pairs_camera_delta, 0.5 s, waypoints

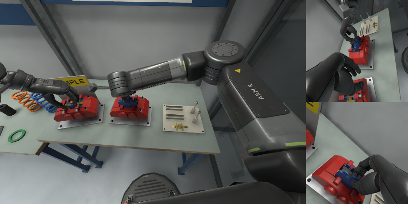R -136 -14 571, -4 62 78, -9 -78 62, 0, tips 15 39 123, 23 56 124, 7 53 125, -10 43 56, -22 42 51. L -355 13 471, 0 65 76, -88 36 -31, 20, tips 15 -29 125, 21 -64 126, 4 -64 125, -12 -65 122, -28 -67 109. Base. Head -8 48. Camera 603, 0 -66 -75

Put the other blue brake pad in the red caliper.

R: position x=+0 y=+8 z=+7 rotation rx=+0.5 ry=-0.3 rz=+0.3 grip=-1 thumb thumb_x=-2 thumb_y=+13 thumb_z=-5 index index_x=-1 index_y=-5 index_z=-2 middle middle_x=-1 middle_y=-10 middle_z=-6 ring ring_x=+0 ring_y=+0 ring_z=+0 little little_x=+1 little_y=-1 little_z=+1 | L: position x=+0 y=+0 z=-1 rotation rx=+0.1 ry=+0.0 rz=+0.0 grip=-1 thumb thumb_x=+0 thumb_y=+0 thumb_z=+0 index index_x=+0 index_y=+0 index_z=+0 middle middle_x=+0 middle_y=+0 middle_z=+1 ring ring_x=+0 ring_y=+0 ring_z=+0 little little_x=+0 little_y=+0 little_z=+0 | base forward=+0 left=+0 turn_left=+0.0
